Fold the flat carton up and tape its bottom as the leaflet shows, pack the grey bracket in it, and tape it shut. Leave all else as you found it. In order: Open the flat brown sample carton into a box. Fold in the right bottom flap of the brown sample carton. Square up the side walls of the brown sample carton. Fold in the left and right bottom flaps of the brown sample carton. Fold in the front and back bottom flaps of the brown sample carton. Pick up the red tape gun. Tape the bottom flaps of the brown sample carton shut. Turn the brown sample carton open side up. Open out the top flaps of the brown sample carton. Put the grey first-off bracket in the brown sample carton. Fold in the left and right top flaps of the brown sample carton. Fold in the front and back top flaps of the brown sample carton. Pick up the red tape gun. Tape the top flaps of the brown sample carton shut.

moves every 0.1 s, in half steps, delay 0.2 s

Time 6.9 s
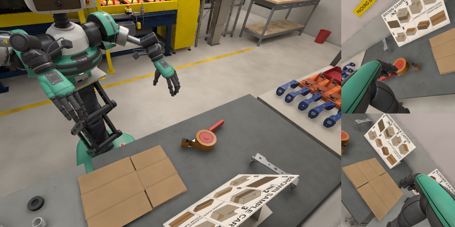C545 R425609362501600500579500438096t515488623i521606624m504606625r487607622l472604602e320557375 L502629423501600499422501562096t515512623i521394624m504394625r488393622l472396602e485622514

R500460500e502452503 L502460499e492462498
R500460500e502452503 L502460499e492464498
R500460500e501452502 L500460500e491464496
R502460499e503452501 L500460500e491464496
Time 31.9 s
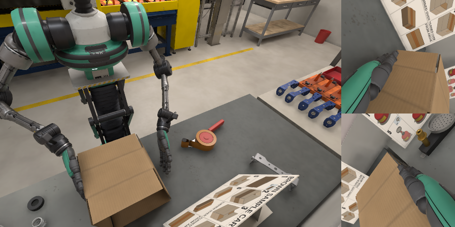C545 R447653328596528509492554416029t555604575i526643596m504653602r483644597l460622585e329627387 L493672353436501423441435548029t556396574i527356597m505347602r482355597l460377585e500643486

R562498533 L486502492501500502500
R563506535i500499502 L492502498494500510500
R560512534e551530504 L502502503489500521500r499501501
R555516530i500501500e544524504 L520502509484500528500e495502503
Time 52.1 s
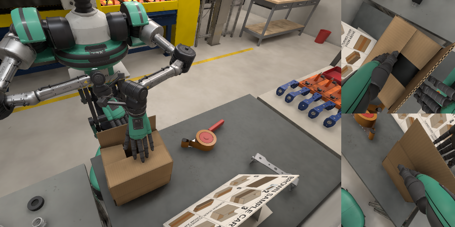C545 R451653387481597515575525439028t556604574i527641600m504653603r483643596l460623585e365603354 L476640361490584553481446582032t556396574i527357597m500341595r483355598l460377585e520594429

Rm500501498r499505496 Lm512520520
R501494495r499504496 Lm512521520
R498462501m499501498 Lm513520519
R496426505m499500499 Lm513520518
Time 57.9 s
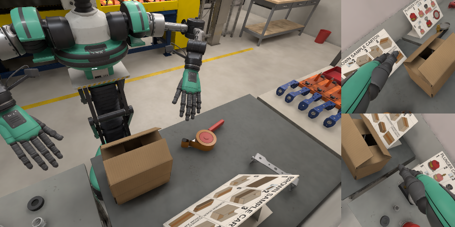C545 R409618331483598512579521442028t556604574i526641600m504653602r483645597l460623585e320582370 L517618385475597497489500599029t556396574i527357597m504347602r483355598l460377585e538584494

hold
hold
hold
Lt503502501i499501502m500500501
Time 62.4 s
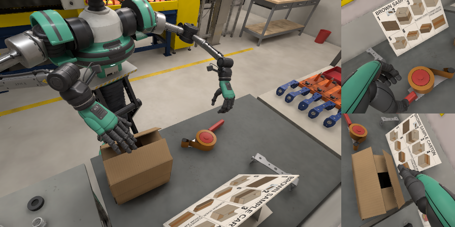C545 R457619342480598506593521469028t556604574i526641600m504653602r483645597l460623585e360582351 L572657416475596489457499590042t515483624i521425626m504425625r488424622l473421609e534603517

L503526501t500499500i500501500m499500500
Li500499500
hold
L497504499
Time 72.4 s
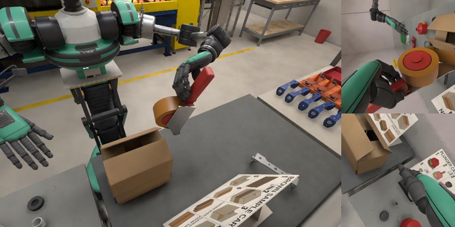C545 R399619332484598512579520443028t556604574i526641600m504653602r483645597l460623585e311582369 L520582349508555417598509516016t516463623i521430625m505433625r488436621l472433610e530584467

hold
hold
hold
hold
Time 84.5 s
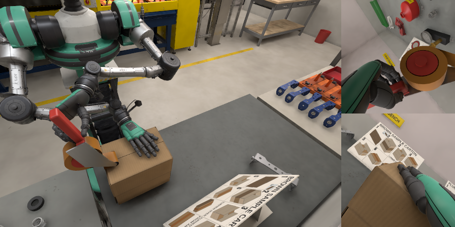C545 R484667362533589468560454434030t556604574i526644596m504654601r482646596l460624584e374620365 L442606329551524417586481547016t510465624i522434624m506433625r487432622l471432610e505605428

Rt501499501r500496504
Rt504498502r500498501 Lt509470486i499509497l500504500
Rm499497503r500495505 L501500497
Rt502499501i499498502m499497503r500499500 L493502492
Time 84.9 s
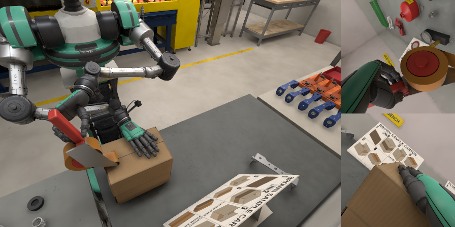C545 R484666362533588467560453435029t555604574i527643597m505653602r482645598l460625583e374620365 L442607329551524417586480547016t510465624i522434624m506433625r487432622l471431609e505605428

Rm500497503r501500499 L487502487
Rt501499501m500497504r501500499 L485500486t510470486r501508497
Rm500498503r502499499 L487500489
Rr502499499
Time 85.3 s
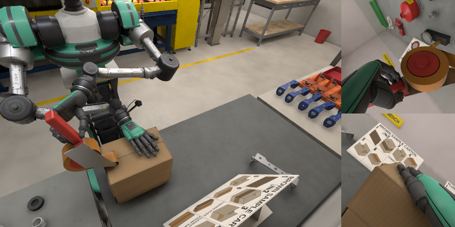C545 R484666362533588467560453435029t557604574i526643597m504653602r481645598l460625583e374621365 L440607328551524417586480547016t511465624i522434624m506433625r487432622l472431609e503605426

Rr502499499 Lt511470486m499510496r500507498
Rt501499501m501497503r501500499
Ri501498502r500502497 L502502496
Rr500499501 L512504500t512469486m499510497
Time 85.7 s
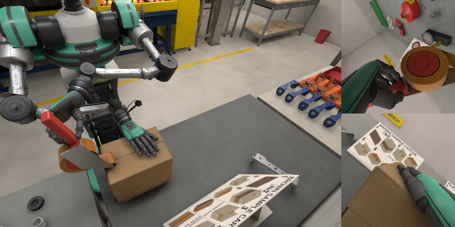C545 R484666362533588467560453435030t556604574i526643597m504654602r483645596l460625583e374621365 L439607328551524417586480547016t511465624i522434624m505433625r488432621l472431609e502605426

Rr499500502 L528506511
Rr499500502 L543506518
Rt500499501r499499502 L550508522t513469486i499509498
Rr500499501 L552506520
Rt500499501 L550506522t514469485m500510496
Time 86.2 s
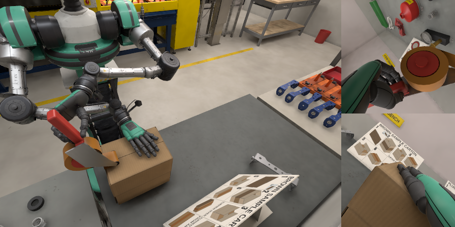C545 R484667362533589467560454434030t557604574i527644596m504654602r482646596l460625583e374621365 L443607330551523417586480547016t511465624i522434624m504433625r487432622l471431610e505605429

Rm500497504r500499501 L540506516
Rt500499501 L523508507
Rt500500501 L512506500t515469485i499509497
Rt500500501m500497503
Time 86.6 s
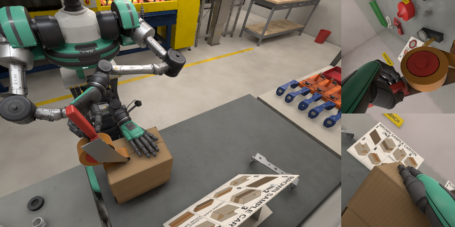C545 R484667362533589467560454435030t555604574i527643597m505654602r483645597l460625583e374620365 L451607334551523417586480547016t511465624i522434625m504433625r487432622l471431610e512605436

Rm500498503r499499502 L505506497
R492510502t500499501
R484484516t502498501 Lt516469485
R471472541t501499501m501495506r500498502
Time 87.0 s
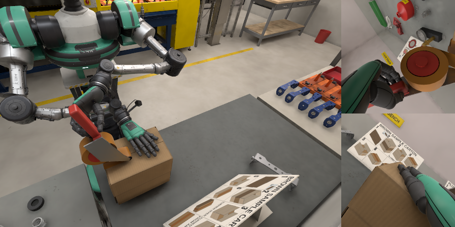C545 R484667362533589467560454434029t555604574i526644596m504654602r482646597l460625583e374621365 L452607335551523417586480547016t512465624i521434624m504433625r487432622l471431610e512605437

R458476571499498503500i500499501m500498502r500500499e485506502
R452494587t499501499i500501499m500500499r500501499e486514508 Lt517468485l499505499
R454504583i500502498m500500499e491520512
R466514560m500504495e494520513
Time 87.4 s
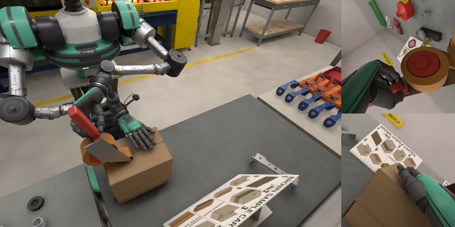C545 R479663370531589468561455434028t556603575i527642599m505650606r482644599l460625583e371621365 L452607334551523417586480547016t512465624i521434624m504433625r487432622l471431610e512605437

R482526529r500501499
R495534508r500501498
R500538500m500504495
R499534498
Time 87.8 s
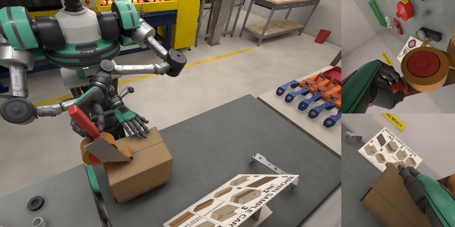C545 R472665383531589467561455435028t555604574i527643597m505650606r482645597l460625583e370625367 L452607335551523417586480547016t512465624i521434624m504433625r487432622l471431609e512605437

R497528499i500498502m500497503r501500500
Ri500497504m500496504r501498502l500499501
Rm500496504 Lt517467484i499508498
Ri500496505m500495504
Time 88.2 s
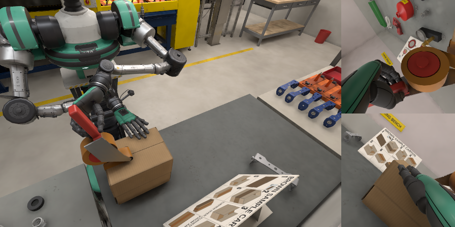C545 R472668383533588465560452436032t555604574i527646593m504656599r482648594l460625582e370627369 L452607335551523417586479547016t513465624i521434624m504433625r487432622l472431609e512605437

Rl500498502 L513506502
Ri500495506m500496503r500497503l500497503 L529506513
Ri500494507m501497502r500497503l500496504 L544506520
Ri500493508m501496503r500496503 L551506523
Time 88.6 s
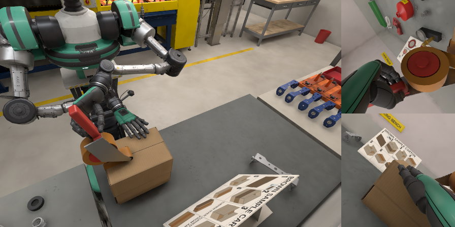C545 R472668383533587464560451436032t555604574i527646593m504655598r482648594l460625583e370627369 L453607335551523417586479547016t513465624i521434624m504433625r487432622l471431609e514604439

Rr500497502 L551506523
Ri500492509m500496504r500497502 L551508523
Rm500496505r500498501l500498503 L550508522
Ri499491509m500496506r500499500 L550506522
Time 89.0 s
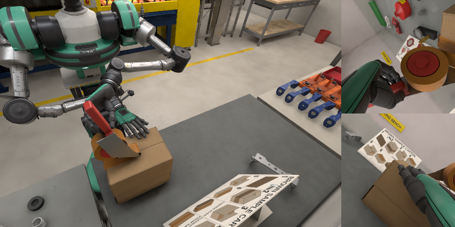C545 R472668383533587464560451436031t555604574i527646594m504654598r482647595l460624583e370627369 L461607340551523417586480547016t514465624i521434624m504433625r487432622l471431609e518603446

Ri499491510r500499499l500497504 L550506522r501508497l501504500
Rm500495506r500500498l500496505 L551508523
Rr500500498l500495505 L551508523
Ri500490511m500495506r500501497 L551506523
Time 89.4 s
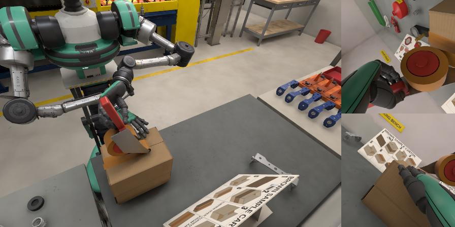C545 R472668383534587464560451436031t555604574i527645594m504655599r482647595l460624584e370627369 L470607344551523417586480547016t514465624i521434624m504433625r488432621l471431609e523601455

Rm501495507r500501496 L541506518
Ri500489511m501494507r500502495
Ri500490511m501494507r500501497l500495505 L509506499
Ri500489511m501493508r500498503
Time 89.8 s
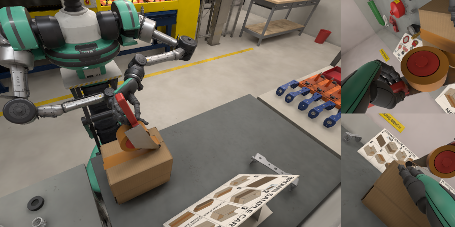C545 R472668383534587464560451436031t555604574i527645595m504655600r482648594l460623584e370627369 L479607349551523417586480547016t514465624i521434624m504433625r488432621l472431610e527598465

Ri500489511r500498504l501495506
Rr500498504l500496505 L515506502
Ri500488511m501493508r500498503l501495506 L533506513
Ri500488512 L547506521
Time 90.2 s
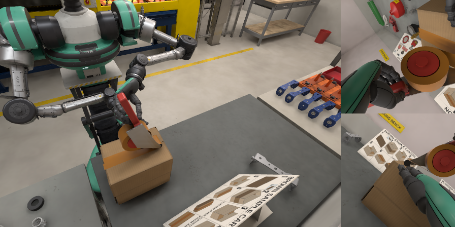C545 R472668383534587464559451437030t555604574i527645595m504654601r482647595l460623585e370627369 L479607350551523417586479547016t514465624i521434624m504433625r488432621l472431610e527598466

Ri499488512m500493508 L552506525
Rl500495505 L554506524r500507498
Rr501498502 L554508524
L554500524495500508500
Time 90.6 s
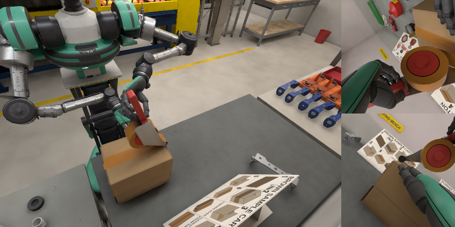C545 R472667383534587464559450437030t555604574i527644596m505654602r482646596l460623585e370627369 L486607353551523417586480547016t514465624i521434624m504433625r488432621l472431610e528595474

Rm501494506 L559496528490500515500
Rr501498502 L566496533486498527500t507470485i499511497l499501500
Rr501498503 L577496536480498537500
Rm500494507l501496504 L574496535479498538500t504472486i499513496m500511496l500499500
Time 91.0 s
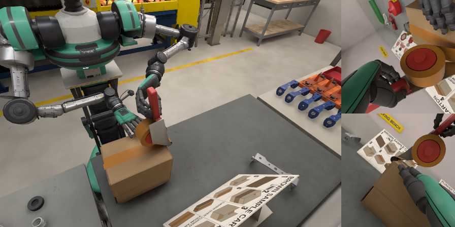C545 R472667383534587464559450437030t555604574i527644596m504654602r482645597l460622586e370627369 L497608359550524417587484547015t522463624i521432625m504433625r488434621l473434609e529590486

Ri500488512 L554496524482500529500
L530498512489502521500t502472486r501505499
Rm501495506 L522496506491500517500t501472486l500501500
Rm501495505 L522494506492500514500
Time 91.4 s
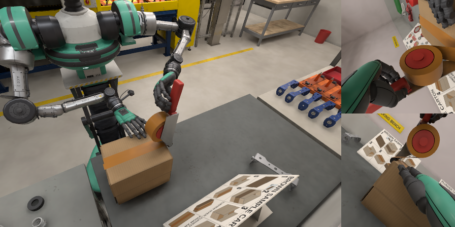C545 R472667383534587464559450437030t555604574i527644596m504654602r482645597l460622585e370627369 L510607366545524414587510548015t523462624i520431625m504433625r488435620l472434609e526586500

Rm501494506l501496505 L526496508492498514500t500472487
Rm500495505 L526494508492498514500
Rm500494506r500498502l500496504 L529496510491498517500
Rl500497504 L549496520484500528500t499473487m501511496l500499500e474556527
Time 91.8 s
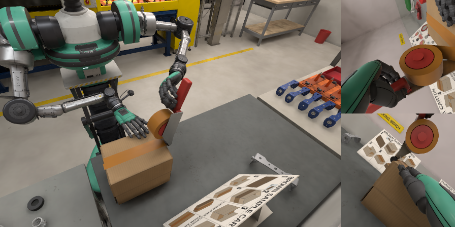C545 R472667383534587464559450437030t555604574i527644597m505654602r483645597l460623585e370627369 L514607368542524412586520547015t522462624i520431625m504433625r488435621l472435609e524589504

L568504532478500541500e461580532
Rm500494506 L573526536474498546500t498473487e453592526
Rr500497503 L562540530474498546500e452592512
Ri499487511l501496504 L552550525474498546500t497472487l500501500e453588500
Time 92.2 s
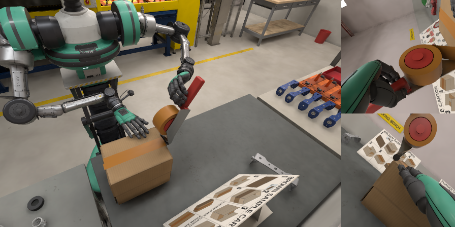C545 R472667383534587464559450437030t555604574i527644596m505654602r482645597l460623585e370627369 L523607373537524410580540544015t522462624i520431625m504433625r488435621l473434609e520598509

Rl501497503 L546550522474498543500e459574494
L529532510482498529500e474544492
Rl500497503 L513510502e490518494
Ri499488511r501497503 Lt498471486i500510498m500510496e497504499
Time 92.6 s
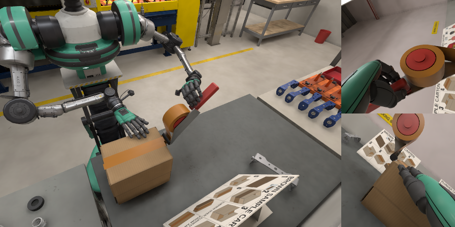C545 R473667383534587464559450437029t555604574i527643596m504653602r482645597l460623586e370627369 L535617380531518407560572534016t519464624i520432625m505433625r488434621l472434609e510616510

Rm500494507
Rr501497504l501497503
Rm500494507r501496505
Ri500489512r501497504 L501500497499500503500t498470486i500510497l501502499
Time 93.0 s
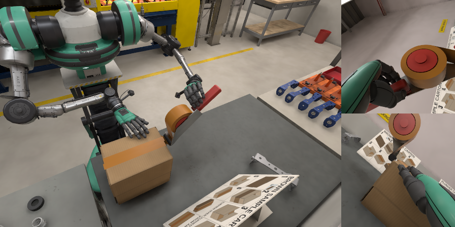C545 R473667383534587464559450437029t555604574i527643596m504653602r482645597l460623585e370627369 L536618380531517406559574533016t518464624i520433625m504433625r488434621l472434609e509617510

hold
Ri499487513m500494506
Lt497470486
Ri499488512
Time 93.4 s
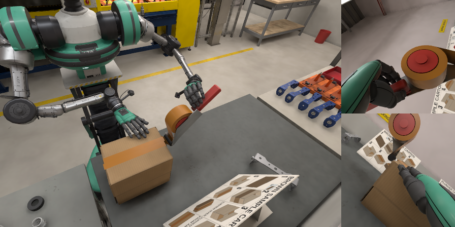C545 R472667383534587464559450437030t555604574i527644597m504654602r482645597l460623585e370627369 L536618379531517406559574533016t518464624i521433625m504433625r488434621l473433609e509617510

hold
L494500494496502500500
Ri500488511 L479502489492504498500
L476504487489506504500
